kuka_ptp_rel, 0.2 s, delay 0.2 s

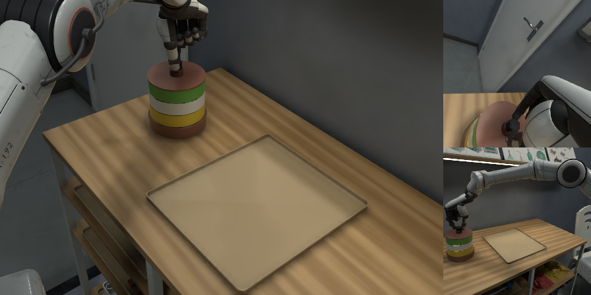R joints -49 57 46 -2 47 -32, 592 673 932, 3 -1 -100, 46 89 1, 15, tips 20 39 177, 22 88 178, 8 63 108, -14 58 97, -31 57 87. Torso joints 501. Camera 225 -346 1499, 35 71 -61, 91 -42 3

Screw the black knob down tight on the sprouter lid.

GRIP(16.6)
SET_thumb({thumb_x -13.5, thumb_y 4.2, thumb_z 0.0})
SET_index({index_x 13.4, index_y -2.3, index_z -0.1})
